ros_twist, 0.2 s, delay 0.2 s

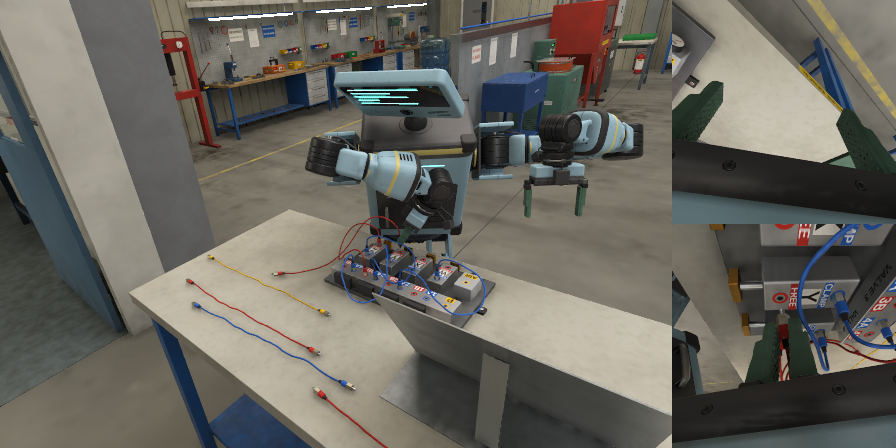R 316 -45 103, -16 -47 -87, 95 -30 -1, 11. L 372 336 208, 19 0 -98, 0 100 0, 110. Base. Camera 1346 -41 686, -88 -17 -45, -14 99 -10

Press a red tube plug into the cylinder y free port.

right_twist: {linear: {x: 0.000, y: 0.004, z: -0.032}, angular: {x: -0.03, y: -0.01, z: 0.00}}
right_gripper: {position: 0.000}
left_twist: {linear: {x: 0.000, y: 0.000, z: 0.000}, angular: {x: 0.00, y: 0.00, z: 0.00}}
left_gripper: {position: 0.110}
cmd_vel: {linear: {x: 0.000, y: 0.000}, angular: {z: 0.00}}
